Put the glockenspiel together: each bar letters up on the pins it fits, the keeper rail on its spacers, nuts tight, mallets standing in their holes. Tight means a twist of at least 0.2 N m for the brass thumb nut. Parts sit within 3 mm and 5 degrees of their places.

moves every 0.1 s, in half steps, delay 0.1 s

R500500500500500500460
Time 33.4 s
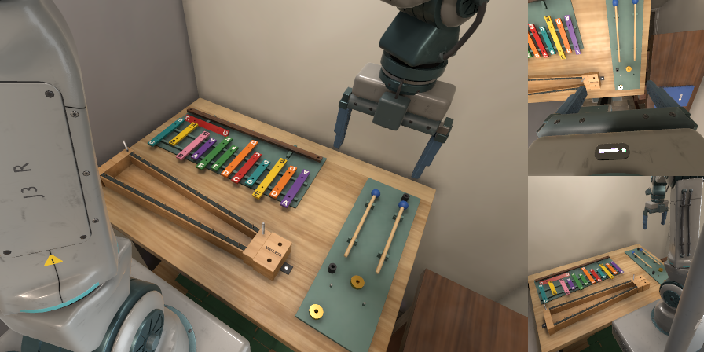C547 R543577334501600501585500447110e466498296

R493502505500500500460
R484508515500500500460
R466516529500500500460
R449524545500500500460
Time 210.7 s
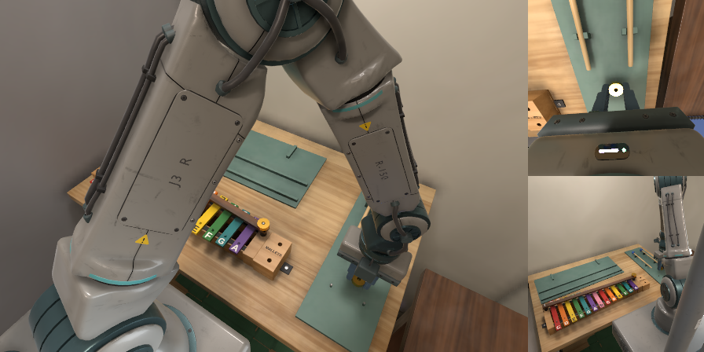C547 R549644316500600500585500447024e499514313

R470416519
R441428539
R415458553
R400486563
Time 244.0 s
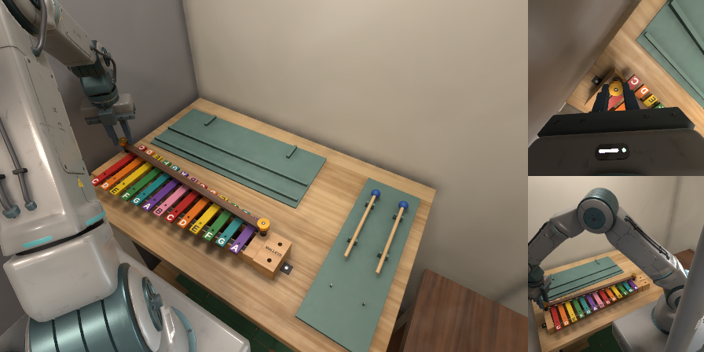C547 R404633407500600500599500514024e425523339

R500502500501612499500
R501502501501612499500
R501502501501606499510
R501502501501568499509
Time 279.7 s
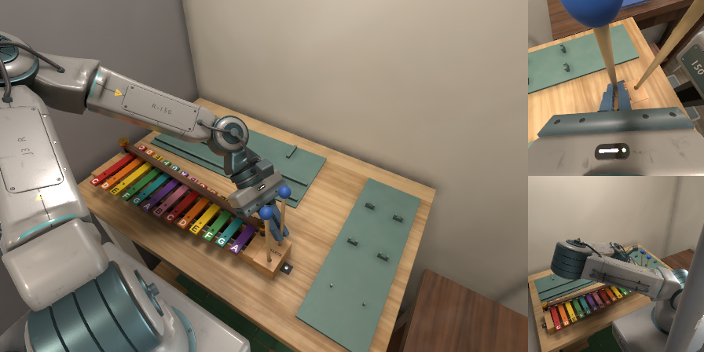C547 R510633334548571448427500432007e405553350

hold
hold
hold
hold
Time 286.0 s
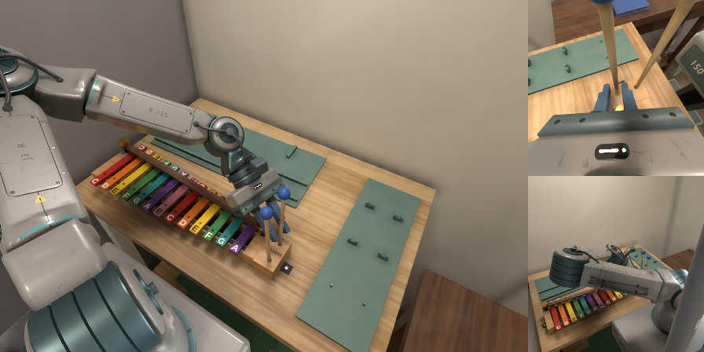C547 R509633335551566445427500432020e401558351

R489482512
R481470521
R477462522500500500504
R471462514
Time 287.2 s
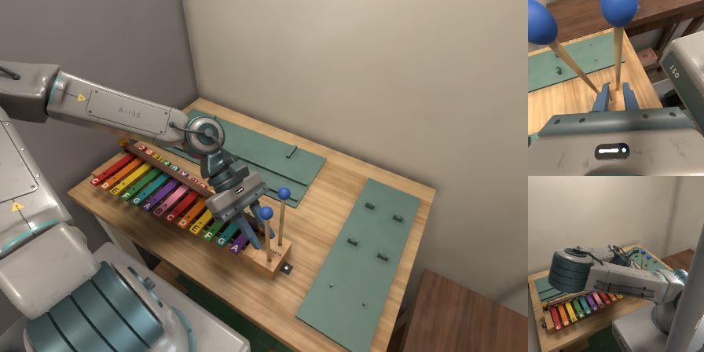C547 R502629327551568447428501431024e394552341

R513520485
R508510491
R504506496
hold
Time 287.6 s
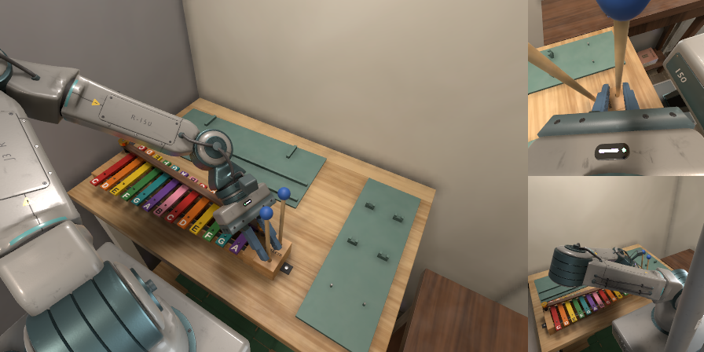C547 R505633324550568447428500431024e398552345

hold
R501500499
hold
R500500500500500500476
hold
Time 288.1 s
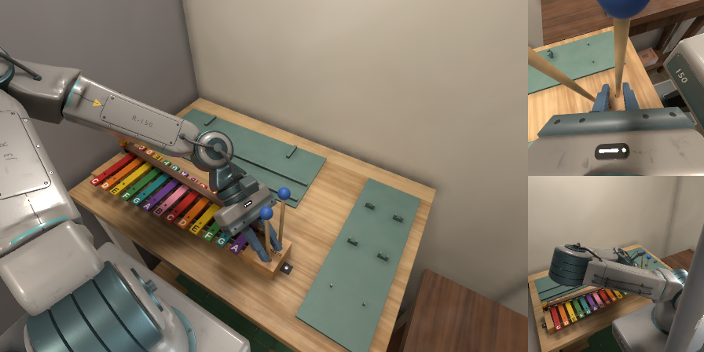C547 R505633324550568447428500431024e398552346

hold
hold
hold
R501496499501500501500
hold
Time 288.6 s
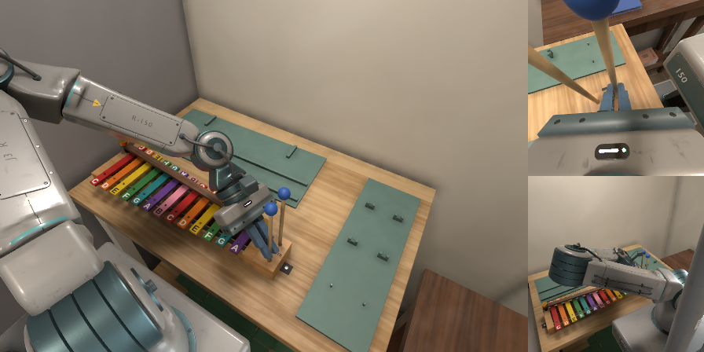C547 R505633324550568447428500431007e398553346

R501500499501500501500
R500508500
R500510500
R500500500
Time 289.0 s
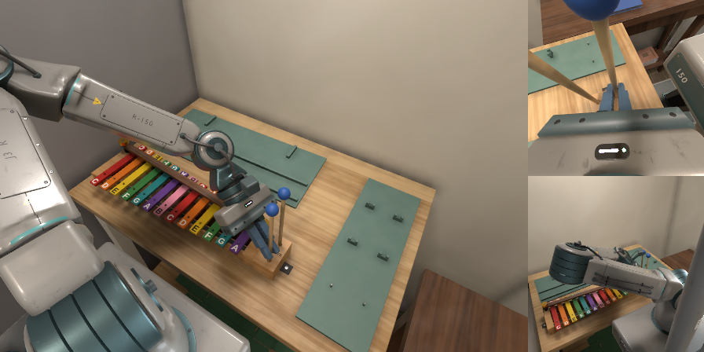C547 R505634324550569448428500431008e399551346

hold
hold
hold
hold
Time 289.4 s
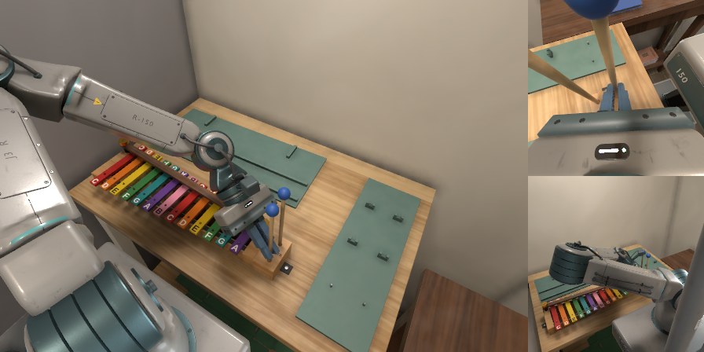C547 R505634324550569448428500431007e399551346

hold
R500500500500500500509
hold
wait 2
R500500500500500500513
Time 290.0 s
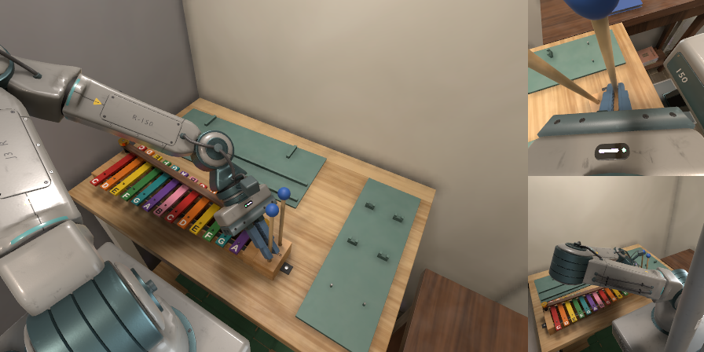C547 R505634324550569448428500431007e399551346

hold
hold
hold
hold
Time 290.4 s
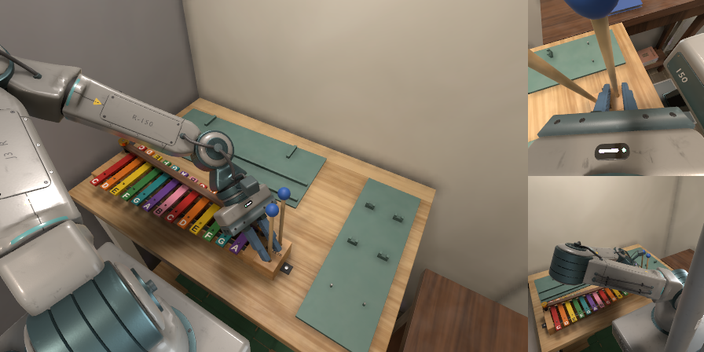C547 R505634324550569448428500431020e399552345

hold
hold
hold
hold
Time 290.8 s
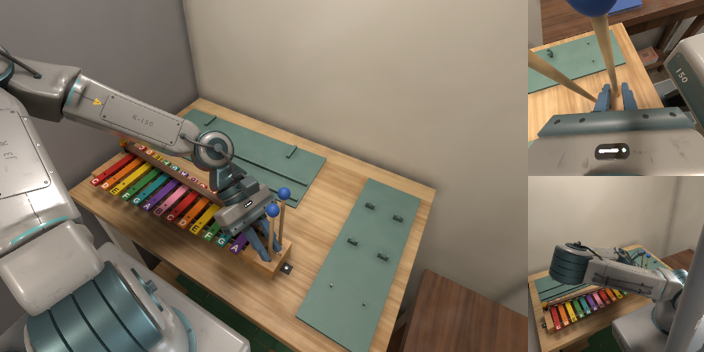C547 R505634324550569448428500431020e399552345

hold
hold
hold
hold
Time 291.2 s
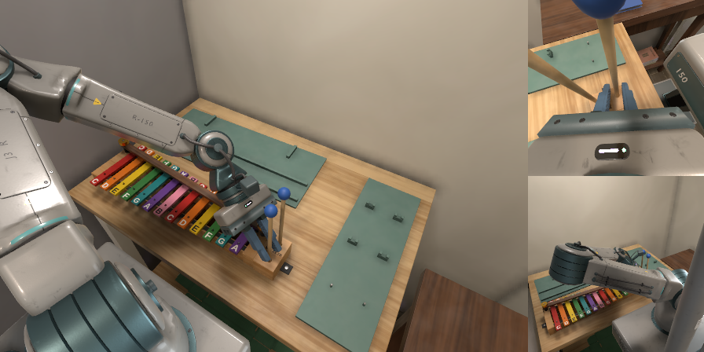C547 R505634324550569448428500431020e399552345

hold
R495492506
R486482512
R476466524
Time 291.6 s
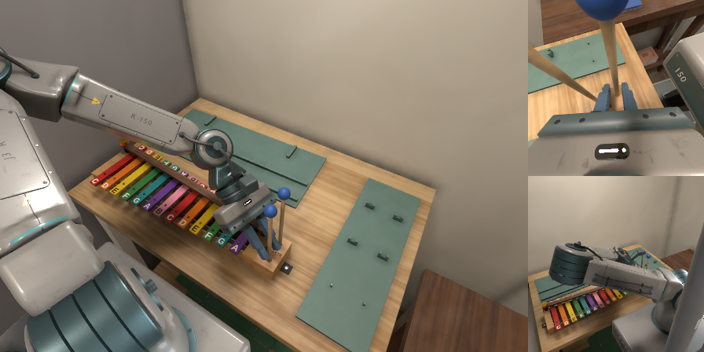C547 R504632325550569448428500431020e398551345

R468452536
R460446545
R457446548500500500540
R460448545
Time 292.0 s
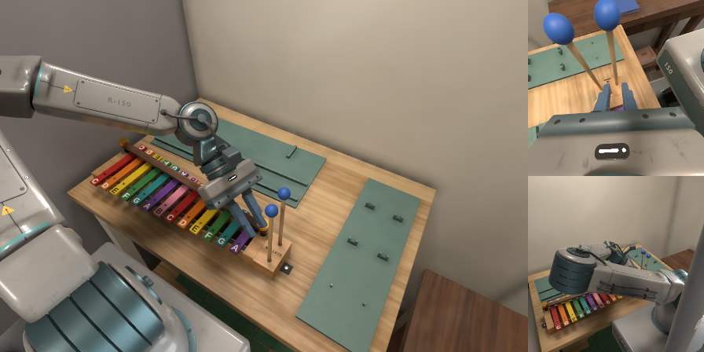C547 R496622333550569448428500431020e391549337

R465456539
R475470528
R484480518
R492490509
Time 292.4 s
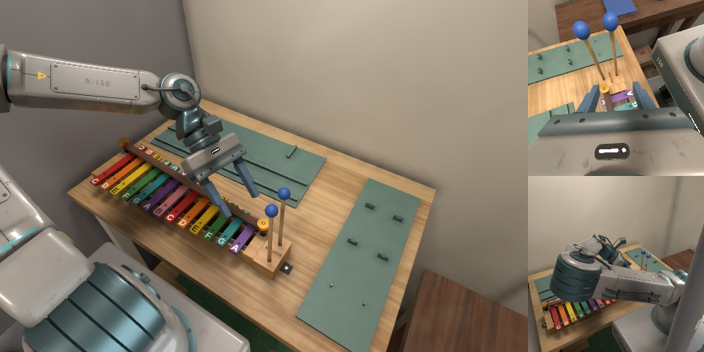C547 R489614340550569448428500431060e387547331

hold
hold
hold
hold
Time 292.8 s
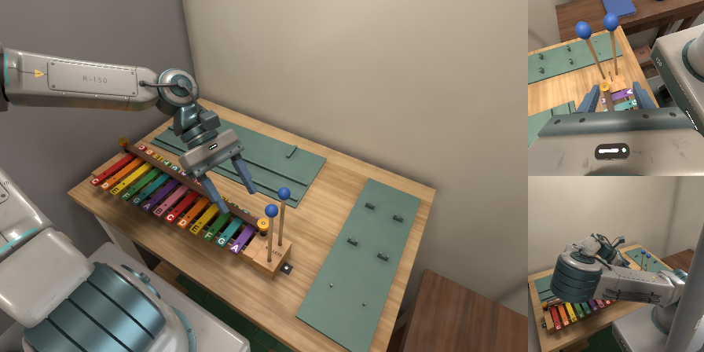C547 R488613341550569448428500431060e386547330

hold
hold
hold
hold
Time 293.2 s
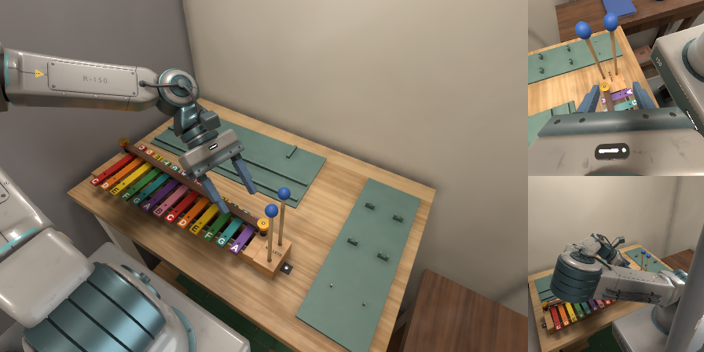C547 R489613341550569448428500431060e386547330

done
